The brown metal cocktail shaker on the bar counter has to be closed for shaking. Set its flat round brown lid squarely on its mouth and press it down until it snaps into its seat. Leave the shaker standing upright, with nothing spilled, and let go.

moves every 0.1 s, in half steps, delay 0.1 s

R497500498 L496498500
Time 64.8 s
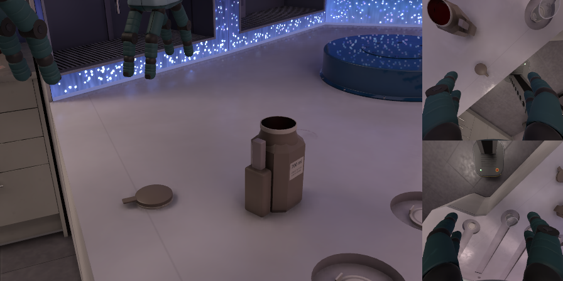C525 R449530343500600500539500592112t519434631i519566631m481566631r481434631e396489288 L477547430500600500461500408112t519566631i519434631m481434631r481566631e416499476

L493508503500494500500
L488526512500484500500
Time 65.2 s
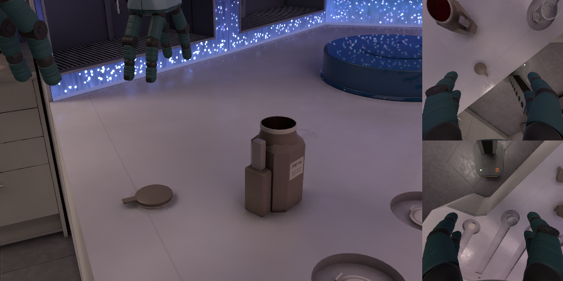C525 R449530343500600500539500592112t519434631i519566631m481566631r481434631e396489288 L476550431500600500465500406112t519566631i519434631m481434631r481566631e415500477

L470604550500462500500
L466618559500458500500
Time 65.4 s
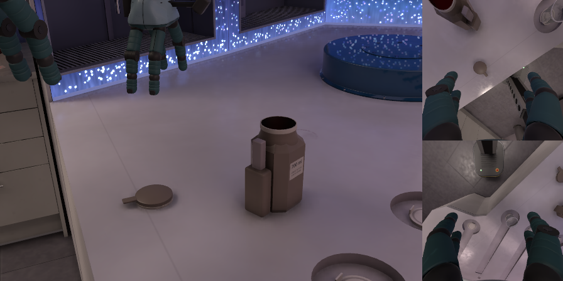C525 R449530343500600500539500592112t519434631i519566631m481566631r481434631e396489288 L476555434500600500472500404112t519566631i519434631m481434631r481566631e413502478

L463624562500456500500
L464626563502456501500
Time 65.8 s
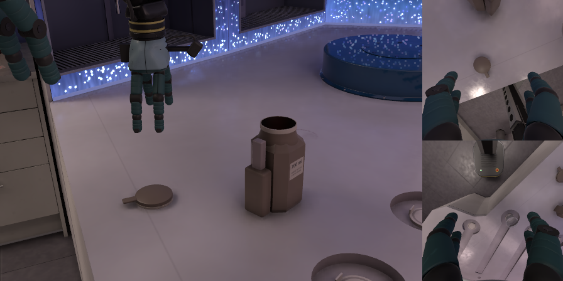C525 R448530343500600500540500592112t519434631i519566631m481566631r481434631e396489288 L471575444500600500496500400112t519566631i519434631m481434631r481566631e406499480

L469630551501456498500
L472630542501458498500
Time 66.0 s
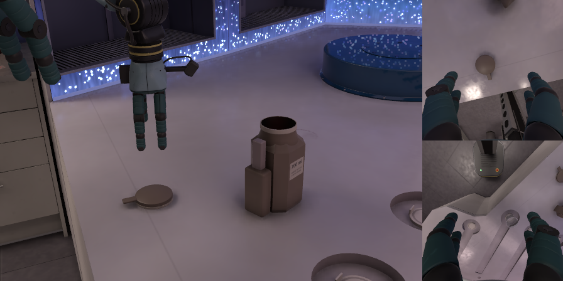C525 R449530343500600500540500592112t519434631i519566631m481566631r481434631e396489288 L468588450500600500512500401112t519566631i519434631m481434631r481566631e406499480

L480616530501462498500
L486592515501466498500
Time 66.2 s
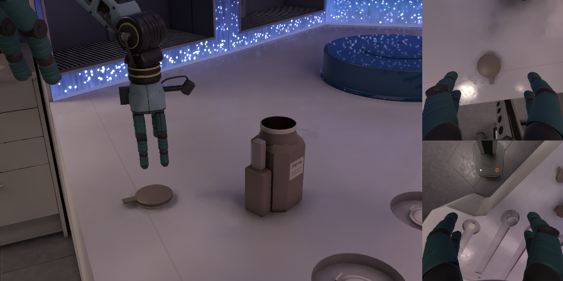C525 R449530343500600500539500592112t519434631i519566631m481566631r481434631e396489288 L466599453500600500524500403112t519566631i519434631m481434631r481566631e408501480

L492562505500474500500
hold
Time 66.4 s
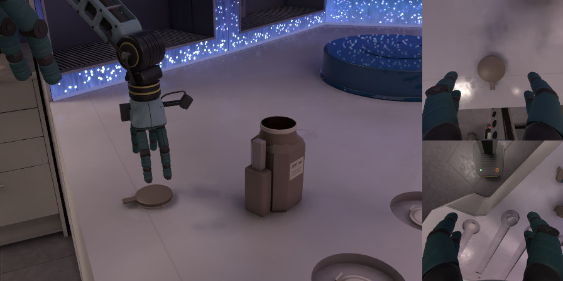C525 R449530343500600500539500592112t519434631i519566631m481566631r481434631e396489288 L465607455500600500533500406112t519566631i519434631m481434631r481566631e410504480

hold
L496502500
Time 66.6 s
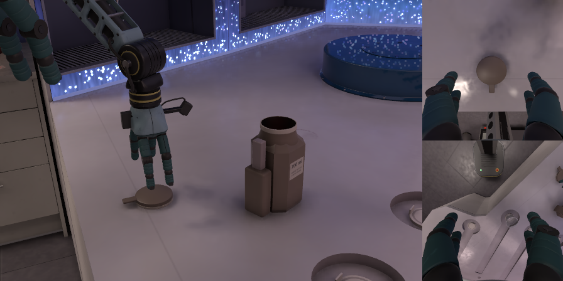C525 R449530343500600500539500592112t519434631i519566631m481566631r481434631e396489288 L466609455499600500537500407112t519566631i519434631m481434631r481566631e412506480

hold
hold
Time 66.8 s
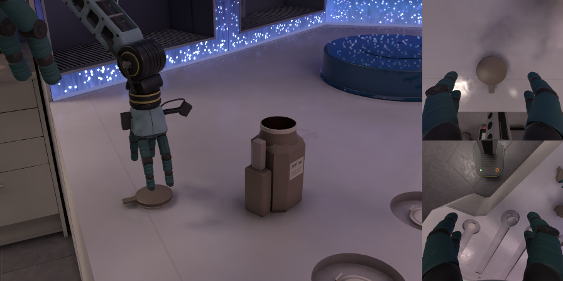C525 R449530343500600500540500592112t519434631i519566631m481566631r481434631e396489288 L465609455500600500537500407112t519566631i519434631m481434631r481566631e412506480

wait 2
L497498498
hold
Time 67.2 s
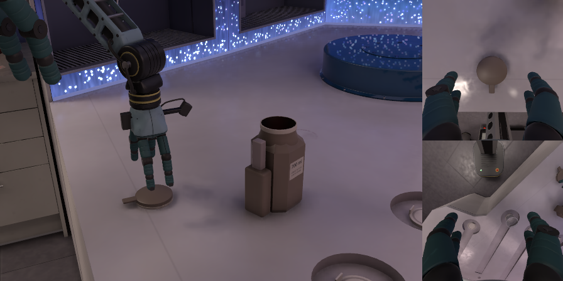C525 R449530343500600500540500592112t519434631i519566631m481566631r481434631e396489288 L465609455500600500537500407112t519566631i519434631m481434631r481566631e412506480

L497496498
hold
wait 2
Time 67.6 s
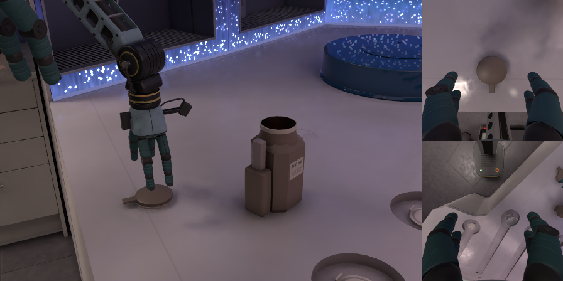C525 R449530343500600500539500592112t519434631i519566631m481566631r481434631e396489288 L465609455500600500537500407112t519566631i519434631m481434631r481566631e412506480

L496512500t500493500i500507500m500507500r500493500
L497528501t500488500i500512500m500512500r500488500
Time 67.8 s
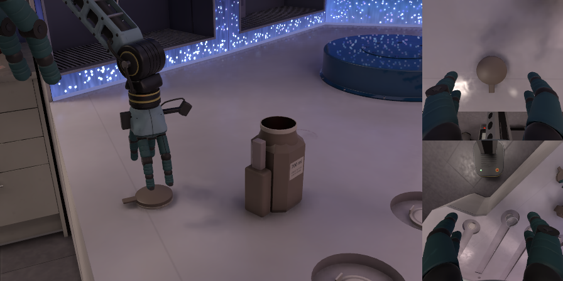C525 R449530343500600500540500592112t519434631i519566631m481566631r481434631e396489288 L465609455500600500537500407112t519566631i519434631m481434631r481566631e412506480

L496550502t500488500i500512500m500512500r500488500
L499562502t500497500i500502500m500502500r500498500
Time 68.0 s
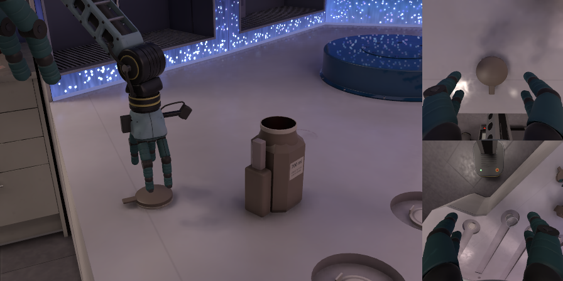C525 R448530343500600500540500592112t519434631i519566631m481566631r481434631e396489288 L465612455499600500537500407099t519557631i519442631m481442631r481558631e412507480

L497564501t500491501i500515502m500515502r500485502
L497558501t500497500i500504500m500504500r500496500
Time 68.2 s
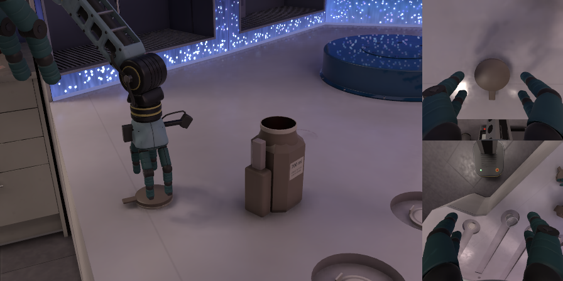C525 R449530343500600500539500592112t519434631i519566631m481566631r481434631e396489288 L465617455499600500537500407094t519555631i519445631m481445631r481555631e414510480

L496546500t500489501i500518501m500518501r500482501
L496534500t500499499i500499498m500499498r500501498
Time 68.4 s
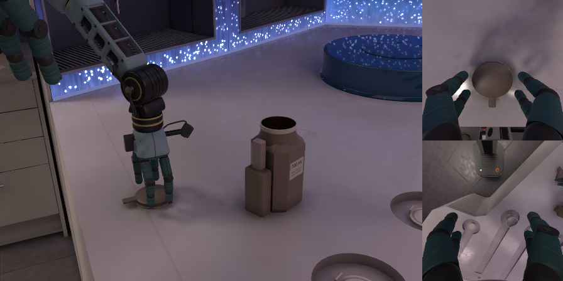C525 R449530343500600500539500592112t519434631i519566631m481566631r481434631e396489288 L465621455499600500537500407082t519550632i519451633m481451633r481549633e416514481

L496520500t500491499i500508499m500508499r500492499
L498510499t500491499i500508499m500508499r500492499
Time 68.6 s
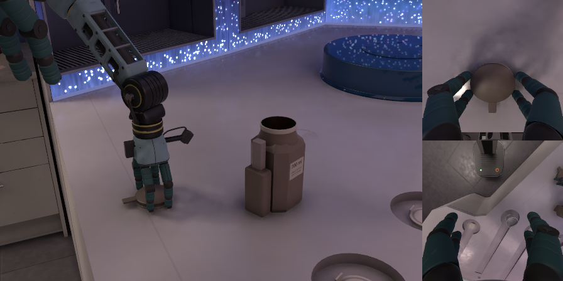C525 R449530343500600500539500592112t519434631i519566631m481566631r481434631e396489288 L465625455499600500537500407075t519546632i519456632m481456632r481544632e417516481

L497504498501500498500t500489499i500510499m500510499r500490499
Lt500495500i500507500
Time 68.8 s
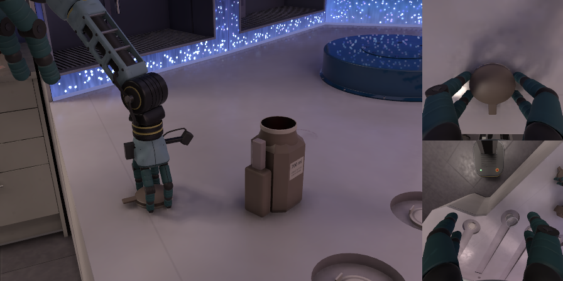C525 R448530343500600500540500592112t519434631i519566631m481566631r481434631e396489288 L465626455500600500537500407069t519542631i519457631m481458632r481542632e417517481

Lt500483498i500527496m500527495r500473495
Lt500471493i500545486m500545485r500456486
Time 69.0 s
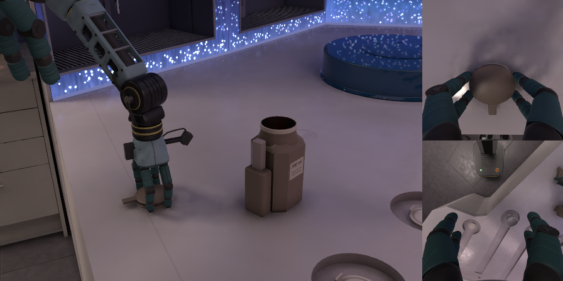C525 R448530343500600500540500592112t519434631i519566631m481566631r481434631e397489288 L465626455500600500537500407065t519540631i519459631m481459631r481540631e417517481

Lt500466491i500550482m500550481r500451482
Lt500468491m500550481
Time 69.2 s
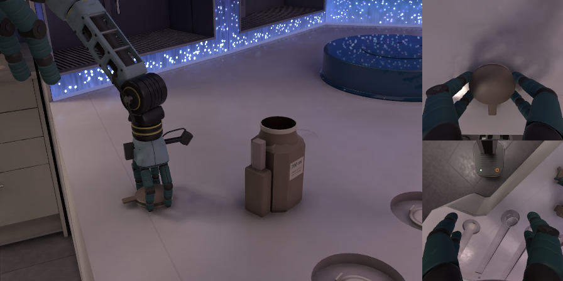C525 R448530343500600500540500592112t519434631i519566631m481566631r481434631e397489288 L465626455500600500537500407062t519538630i519460631m481461631r481538631e417517481

hold
Lr500453482
L498492499
L498474499
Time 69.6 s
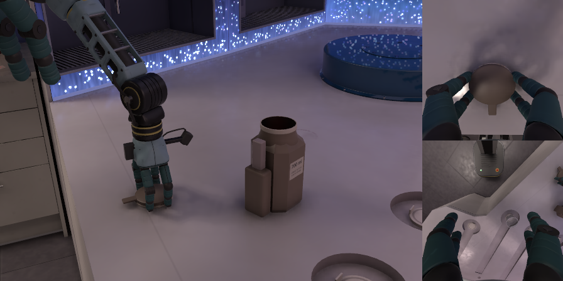C525 R448530343500600500539500592112t519434631i519566631m481566631r481434631e397489288 L465626455500600500537500407061t520537630i519460631m481461631r481538631e417517481

L504444498
L512410496
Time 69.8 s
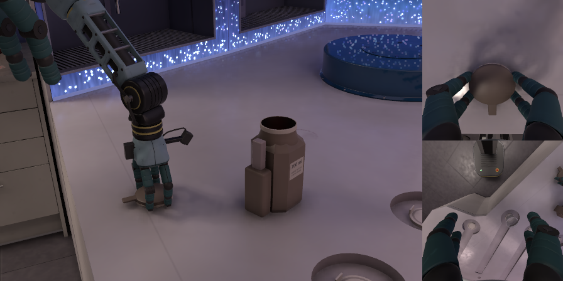C525 R449530343500600500540500592112t519434631i519566631m481566631r481434631e397489288 L465625455500600500537500407061t520537630i519460631m481461631r481538631e417516481

L529390492
L551380489
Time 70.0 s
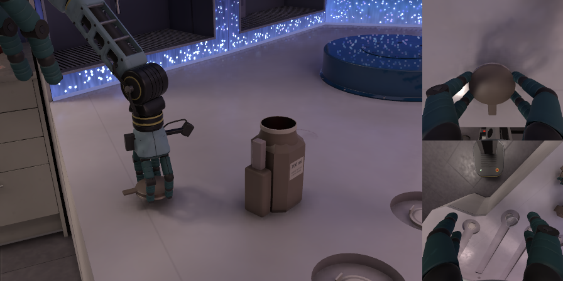C525 R449530343500600500539500592112t519434631i519566631m481566631r481434631e396489288 L466619455500600500537500407061t520537630i519460631m481461631r481538631e415512480

L574384486
L592392483
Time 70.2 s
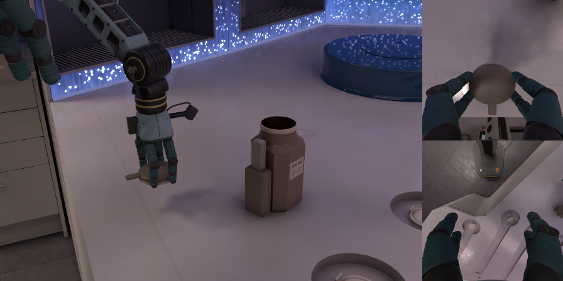C525 R448530343500600500540500592112t519434631i519566631m481566631r481434631e396489288 L470609454500600501537500407061t520537630i519460631m481461631r481538631e413508480

L603402481
L610404478
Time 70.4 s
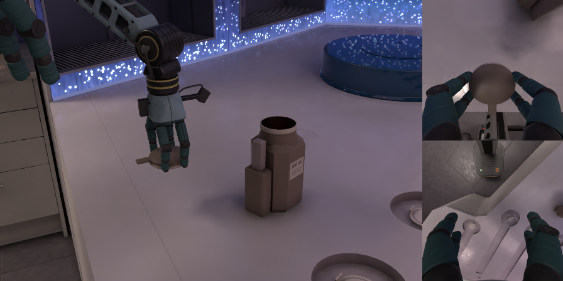C525 R448530343500600500540500592112t519434631i519566631m481566631r481434631e396489288 L475602454500600501537500407061t520537630i519460631m481461631r481538631e414510480

L611406479
L610408480
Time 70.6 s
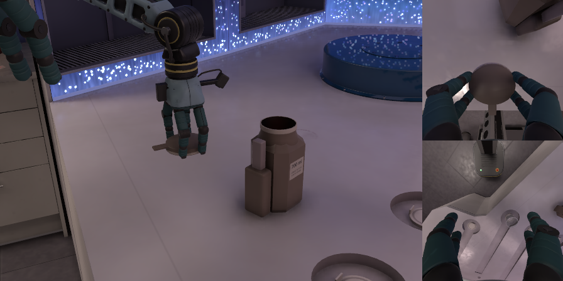C525 R449530343500600500539500592112t519434631i519566631m481566631r481434631e397489288 L486593451500600500537500407061t520537630i519460631m481461631r481538631e418517480

L605412482
L601414480
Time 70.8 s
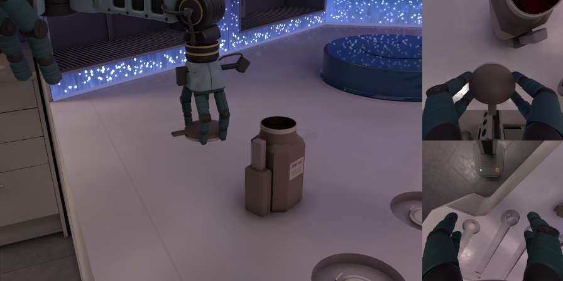C525 R449530343500600500539500592112t519434631i519566631m481566631r481434631e396489288 L496585450500600500536500407061t520537630i519460631m481461631r481538631e424529477

L590422475
L573436476
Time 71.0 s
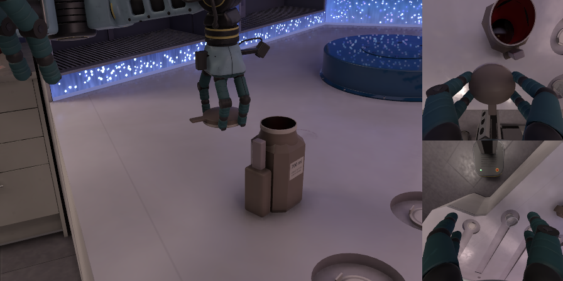C525 R449530343500600500539500592112t519434631i519566631m481566631r481434631e396489288 L504578449500600499537499407061t520537630i519460631m481461631r481538631e432538470

L546454481
L522472490
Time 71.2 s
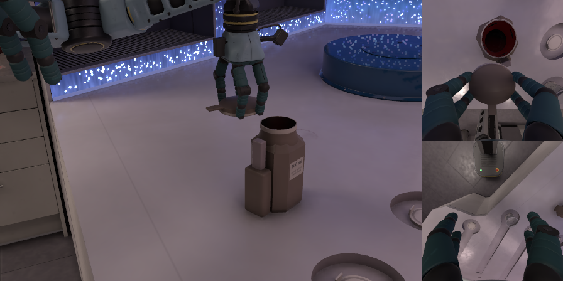C525 R449530343500600500540500592112t519434631i519566631m481566631r481434631e396489288 L511573447499600499538499407061t520537630i519460631m481461631r481538631e439539463

L508486495
hold
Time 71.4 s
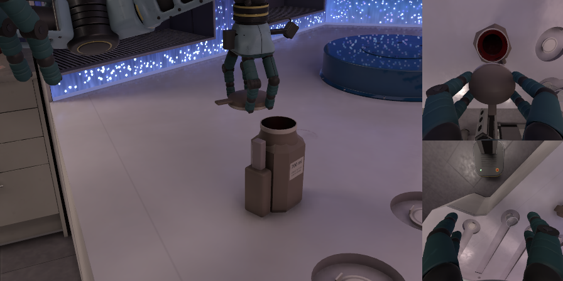C525 R449530343500600500540500592112t519434631i519566631m481566631r481434631e396489288 L514570446499600500537500407061t520537630i519460631m481461631r481538631e442538459

hold
Li501549481m501550481r501453482
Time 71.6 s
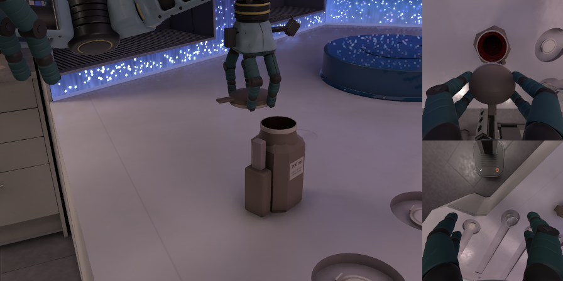C525 R448530343500600500540500592112t519434631i519566631m481566631r481434631e396489288 L515569446500600500537500407061t520537630i519460631m481461631r481538631e443538458

L499500497501500498500
L508504502504500493500
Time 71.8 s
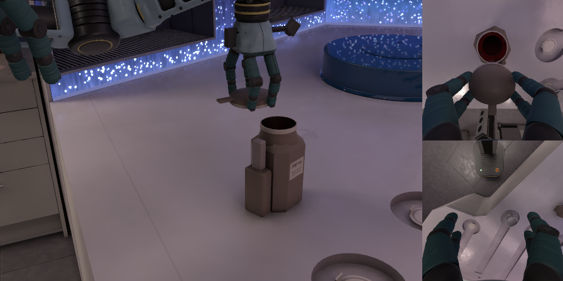C525 R448530343500600500539500592112t519434631i519566631m481566631r481434631e396489288 L515569446500600500537500407061t520537630i519460631m481461631r481538631e443538458

L518514509506500487500i501549482m501550481r501453482
L536528517507500481500
